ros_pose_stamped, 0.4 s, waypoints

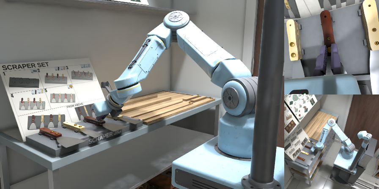R 553 146 60, 70 1 -71, 1 -100 -1, 10. Base. Camera -248 843 363, 64 -74 -20, -76 -65 0
pose: {position: {x: 0.5534, y: 0.1461, z: 0.0598}, orientation: {x: -0.925, y: -0.002, z: -0.381, w: 0.006}}
gripper: {position: 0.0100}
base: {forward: 0.0000, left: 0.0000, turn_left: 0.000}

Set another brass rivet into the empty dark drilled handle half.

pose: {position: {x: 0.5534, y: 0.1463, z: 0.0579}, orientation: {x: -0.925, y: -0.002, z: -0.381, w: 0.006}}
gripper: {position: 0.0003}
